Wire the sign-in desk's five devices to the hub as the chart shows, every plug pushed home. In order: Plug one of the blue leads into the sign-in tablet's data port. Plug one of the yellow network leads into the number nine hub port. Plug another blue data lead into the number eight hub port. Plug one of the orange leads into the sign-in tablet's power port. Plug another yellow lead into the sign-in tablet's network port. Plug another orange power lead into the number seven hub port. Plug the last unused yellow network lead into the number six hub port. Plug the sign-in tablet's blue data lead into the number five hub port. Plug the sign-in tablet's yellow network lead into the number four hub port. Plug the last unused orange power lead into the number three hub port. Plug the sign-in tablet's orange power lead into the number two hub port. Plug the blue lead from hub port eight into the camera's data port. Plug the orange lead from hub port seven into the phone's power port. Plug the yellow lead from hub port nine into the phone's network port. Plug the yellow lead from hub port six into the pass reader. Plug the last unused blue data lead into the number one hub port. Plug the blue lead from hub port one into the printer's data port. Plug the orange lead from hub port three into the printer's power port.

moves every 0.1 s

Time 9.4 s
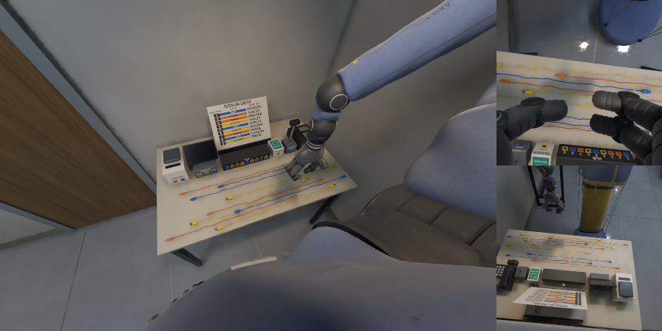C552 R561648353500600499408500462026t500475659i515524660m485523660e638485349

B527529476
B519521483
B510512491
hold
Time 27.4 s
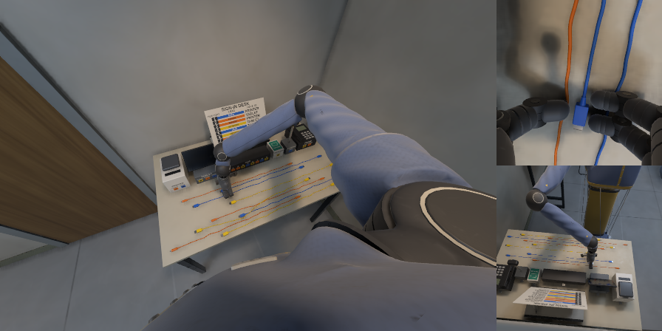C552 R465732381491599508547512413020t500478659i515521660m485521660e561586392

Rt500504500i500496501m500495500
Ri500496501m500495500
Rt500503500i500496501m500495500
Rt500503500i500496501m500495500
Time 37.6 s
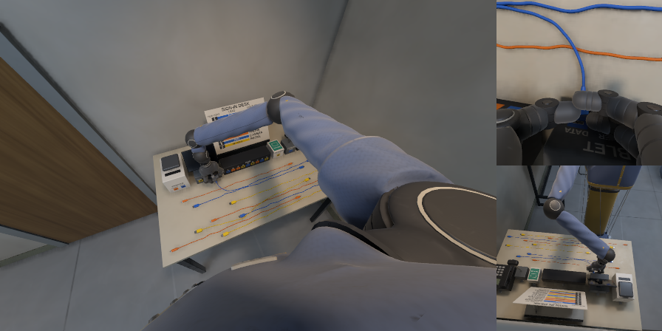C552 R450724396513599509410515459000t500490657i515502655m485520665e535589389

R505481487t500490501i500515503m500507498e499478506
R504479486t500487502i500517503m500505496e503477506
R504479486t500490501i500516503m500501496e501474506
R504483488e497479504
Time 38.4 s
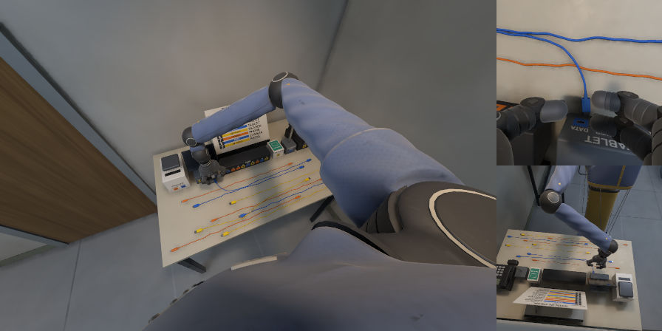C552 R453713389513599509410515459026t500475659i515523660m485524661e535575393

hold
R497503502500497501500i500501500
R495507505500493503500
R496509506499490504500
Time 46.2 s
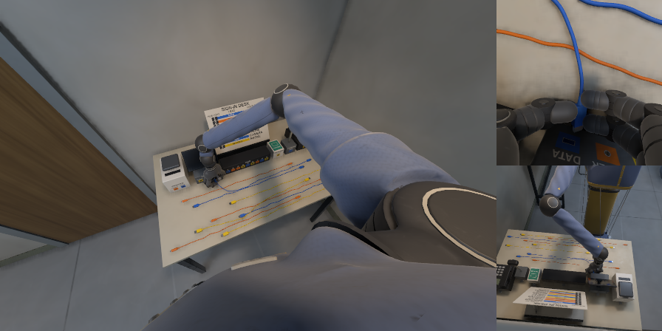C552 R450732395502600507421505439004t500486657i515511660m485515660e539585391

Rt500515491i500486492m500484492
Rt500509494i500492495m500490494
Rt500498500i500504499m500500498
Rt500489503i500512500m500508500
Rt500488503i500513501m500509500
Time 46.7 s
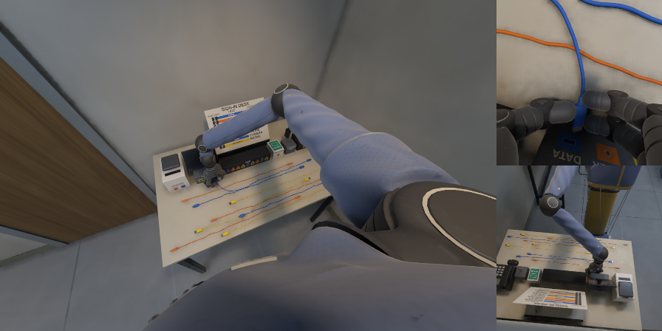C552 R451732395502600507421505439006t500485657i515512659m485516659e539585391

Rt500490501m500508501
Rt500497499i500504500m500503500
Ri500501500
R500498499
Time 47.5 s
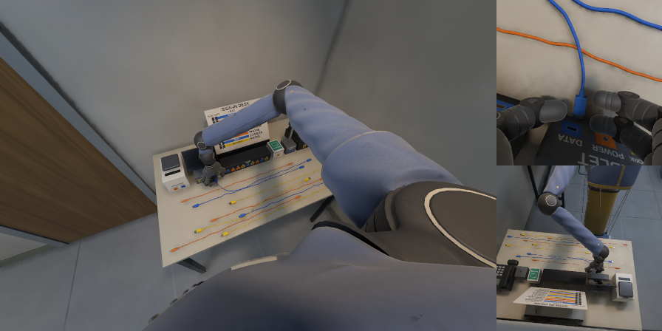C552 R451725395501600507421505439026t500475658i515524660m485524660e540582392

R500475498
R499477499
R499486499
hold
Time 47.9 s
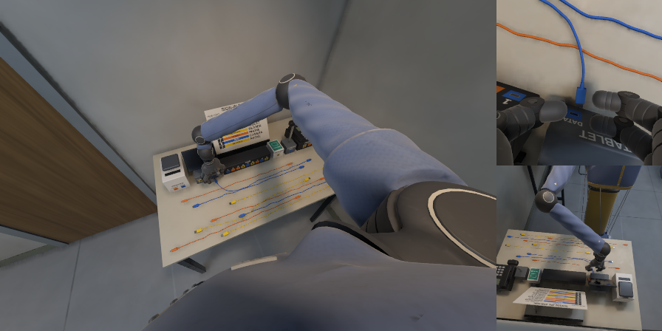C552 R451718395502600507421505439026t500475658i515524660m485524660e542577393

hold
hold
R500509500e496506498
R501520500501498500500e495511497
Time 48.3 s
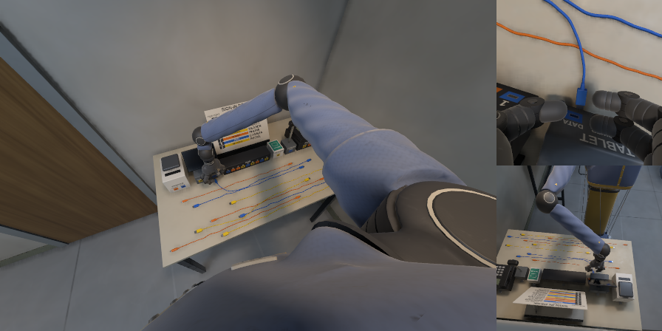C552 R451720395502600507421506439026t500475658i515524660m485524660e541578393

R501525500501497500500e495516496
R500524500e495516496
R500519500500498500500
R500515498
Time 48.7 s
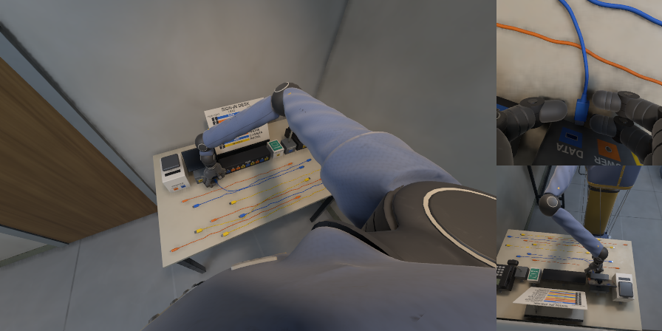C552 R451731396502600507423506436026t500475658i515524660m485524660e539583391

R500510498
R500506499
R501504500
R501504500501500500500
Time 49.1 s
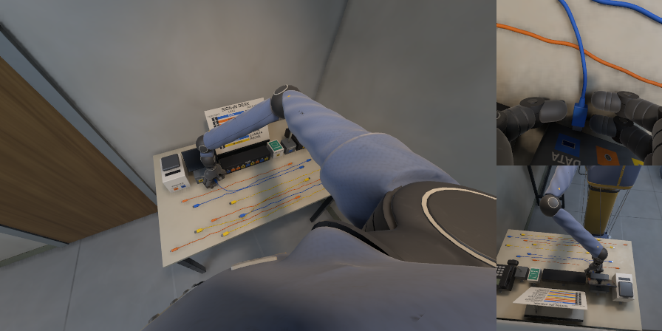C552 R451733396501600507423505436025t500475658i515522658m485523659e538585391

Ri500502503
R501503500m500501501
Ri500502504m500501502
R502502499i500503504
R502501499i500503505
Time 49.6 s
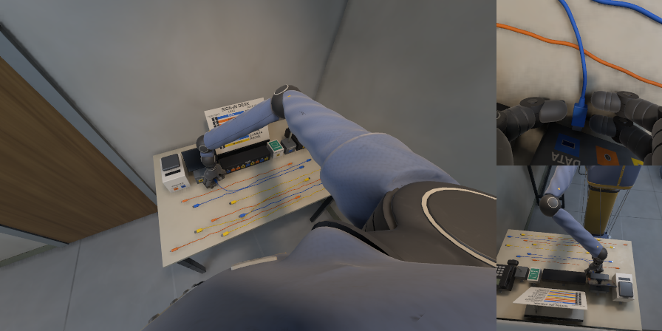C552 R451733396501600507423505436026t500475658i515522658m485523660e539585391

hold
Ri500503504m500501501
Ri500503504
Ri500504504
Rt500504500i500498503m500496500
Rt500505500i500496501m500495500
Ri500496501m500494500
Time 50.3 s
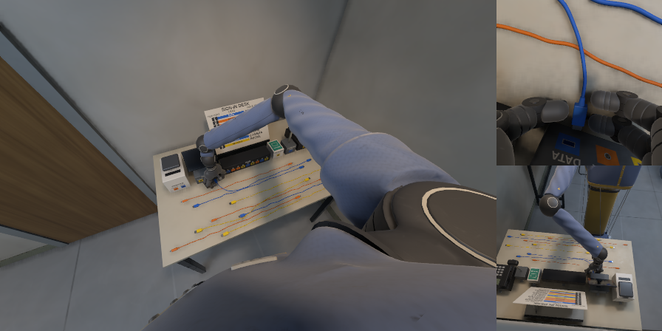C552 R451733396501600507423505436021t500478658i515521659m485521660e539585391

R502502499t500503501i500496501m500494500
Rt500503500i500496501m500495500
Rt500503500i500496501m500495500
Rt500500499i500496501m500499500
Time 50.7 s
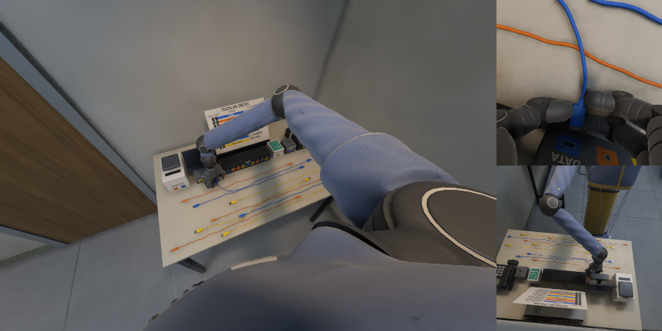C552 R451733395501600507423505436012t500481659i515516659m485515660e539585391

Rt500498500
Ri500497501m500501500
Ri500497501
Ri500497501
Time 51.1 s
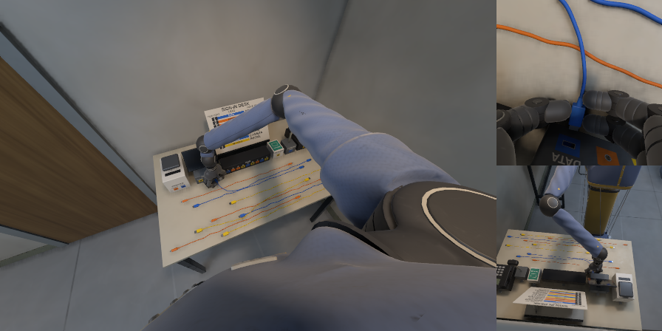C552 R451733396501600507423505436012t500479659i515512659m485515660e539585391

Ri500497501
Rt500502499i500502501
Rt500509497i500497499m500495498
Rt500515493i500492496m500489495
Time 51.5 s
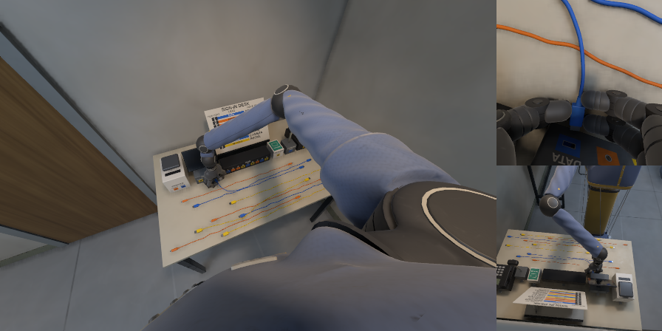C552 R451733396501600507423506436010t500481658i515511658m485515660e539585391

Rt500518490i500488494m500485493
hold
Rt500517490i500488494m500485493
hold
Ri500487494
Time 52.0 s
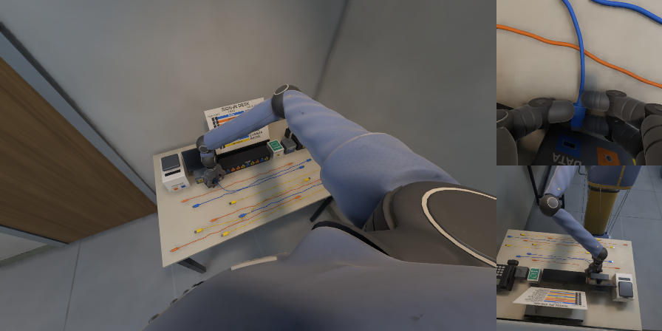C552 R451733396501600508423506436007t500483658i515511658m485514660e539585391

hold
hold
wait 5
R501497499
R501492499
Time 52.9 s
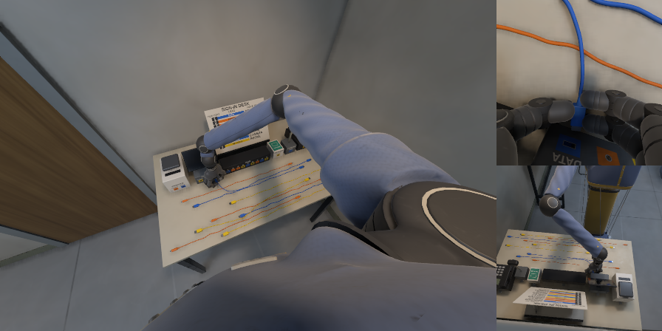C552 R451733395501600507423506436007t500483658i515510659m485514660e539585391

R500485499
R499479498t500518489i500487493m500484492
R499475498e502484504
R499474498
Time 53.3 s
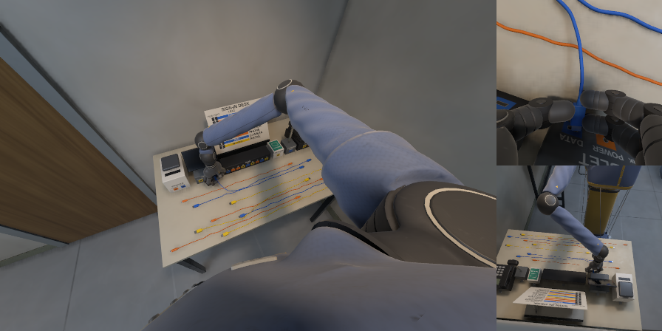C552 R451725395501600508423506436006t500484659i515510659m485514660e541580392

R499483499
R500494499
R500499499
hold
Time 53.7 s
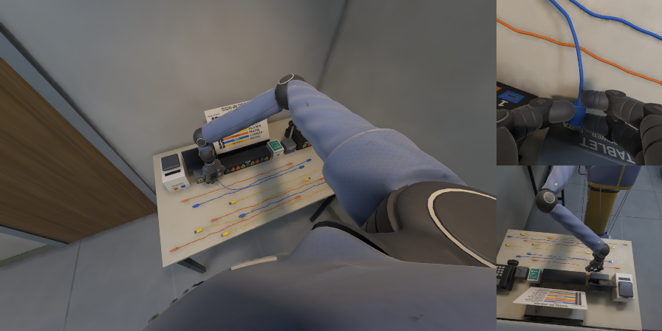C552 R451721395501600508423506436006t500484659i515510659m485514660e541577393

R500498498
R503492491500502500500
R506484484499505501500
R508478477498507502500
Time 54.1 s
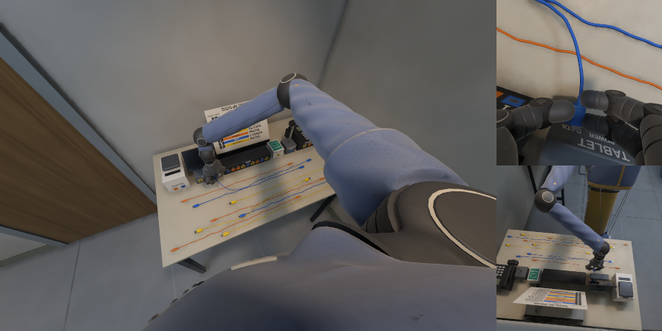C552 R453718392501600507421505439006t500484659i515510660m485514660e544576393

R509478474498508502500
R506495480498509501500
R501515490498510501500e503515497
R497527499498509502500e500519496
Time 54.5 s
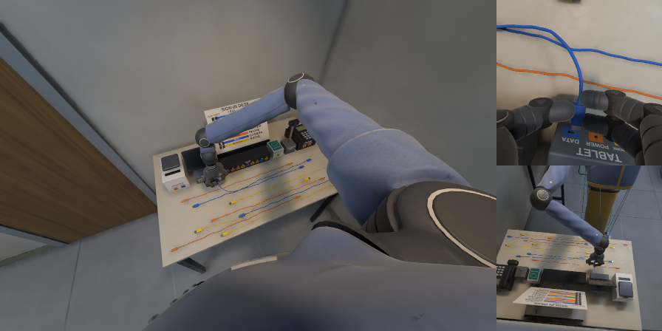C552 R455716384499600504413501450006t500484659i515510660m485514660e549578394

R495529506498507502500
R495522512499504501500
R494513515
R493505514
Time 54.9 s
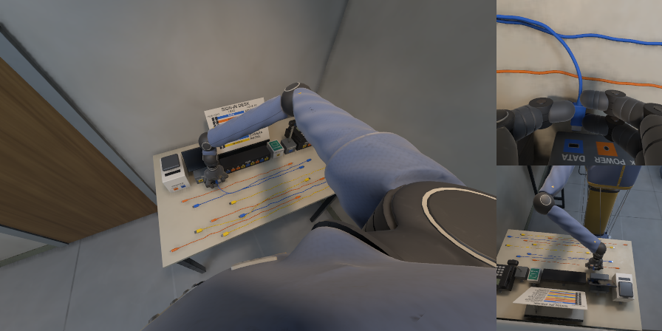C553 R453726388498600502410499456006t500484659i515510660m485514660e547584392

R494502510
R497500506501501500500
hold
hold
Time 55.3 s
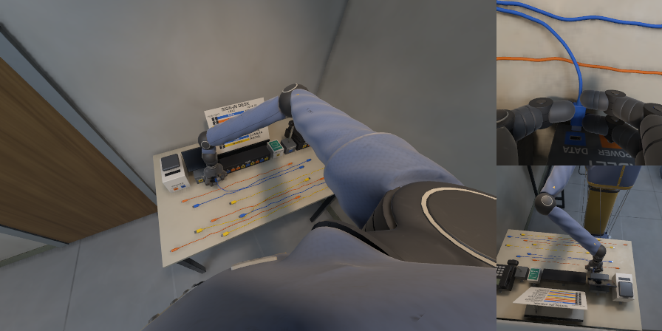C552 R451727392498600503410499457006t500484659i515510660m485514660e546585392

hold
R498498501500500502500
R497498504
R498498505500499501500
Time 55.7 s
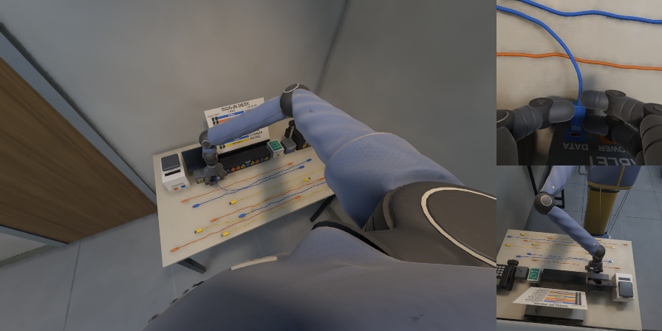C552 R451727393496600503410498457006t500484659i515510660m485514660e547585392

R498498504
R498498503
R498499502
R498499502
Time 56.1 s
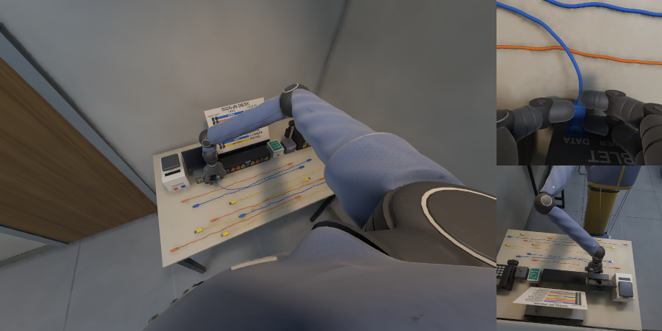C552 R450727395496600503410497456006t500484659i515510660m485514661e547585392

R498498502
hold
hold
R498498503
R497498505
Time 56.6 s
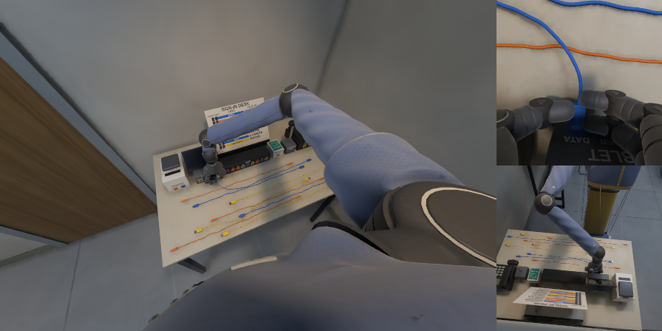C552 R450727396496600503410497456006t500484659i515510660m485514661e546585392

R496498506
R496498507
R495497508
R495498507
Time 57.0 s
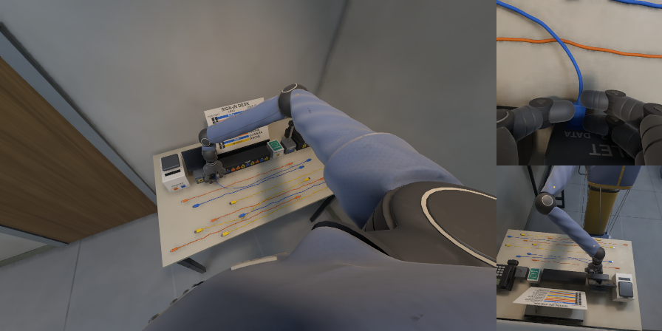C552 R449727398496600502410497456006t500484659i515510660m485514661e545585392

hold
R496498506500501501500
R498498503
R499498499e499497501
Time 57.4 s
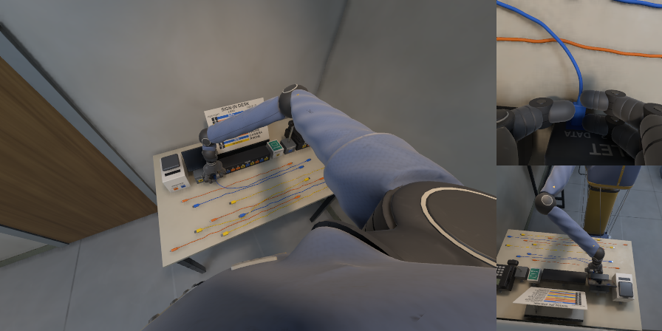C552 R449727398495600502410496456006t500484659i515510660m485514661e546585393

R499498499e498496501
R499498499e498500500
Re500503499
hold
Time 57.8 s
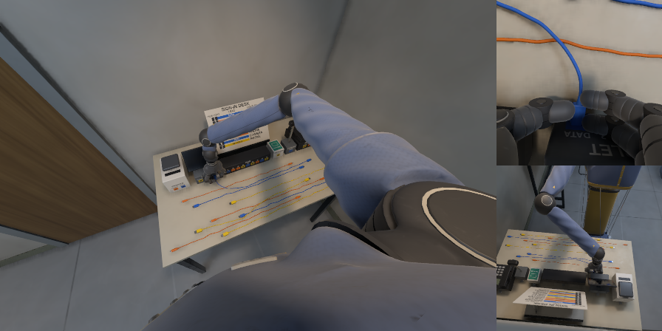C552 R449727397495600502410497456006t500484659i515510660m485514661e546584392

hold
Ri500486492m500483491
Rt500513492i500492495m500489494
Rt500502497i500503498m500499497
Rt500494500i500510500m500506499
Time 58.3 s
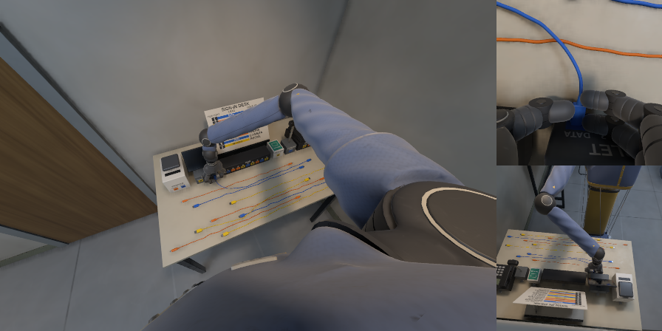C552 R449727397495600502410497456007t500483659i515511659m485515661e546585392

Rt500493501i500512501m500507500
Rt500493501m500507500
Rt500497500i500504501m500506501
Rt500500499m500505500
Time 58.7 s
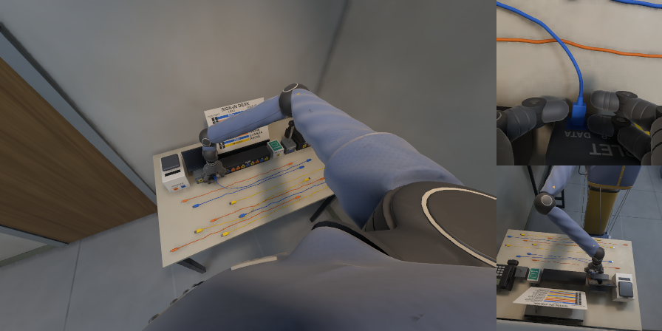C552 R449727397495600502410496456022t500476659i515522660m485521660e546585392

hold
hold
R498499498m500501501
hold
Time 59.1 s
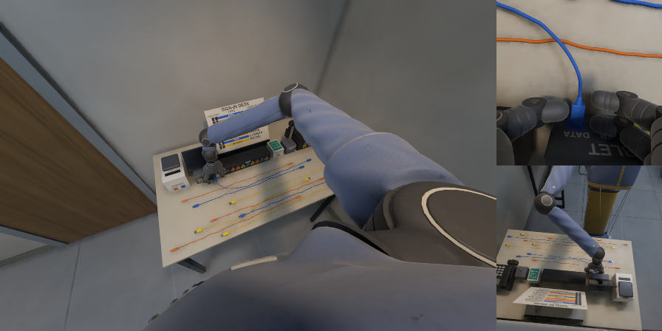C552 R449727397495600502410496456024t500477658i515522660m485524660e546585392

R498499498
Rm500500501
R499498499m500499501
R499495499
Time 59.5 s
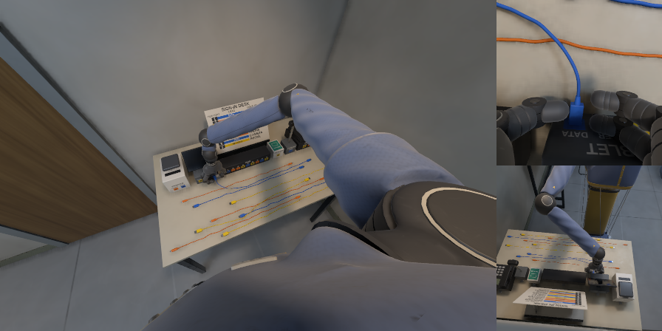C552 R449727397495600502410496456023t500477658i515522660m485523661e546585392

R500490499m500499500
R501485496
R503480491m500499499
R506475484
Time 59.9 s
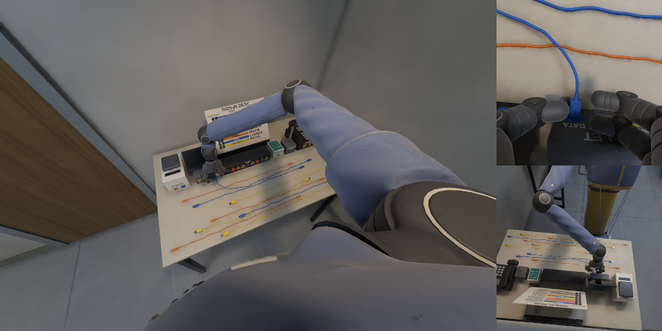C552 R450720395495600503410496457023t500477658i515522660m485522660e548582392

R508474480e509485504
R505483485e504491502
hold
hold
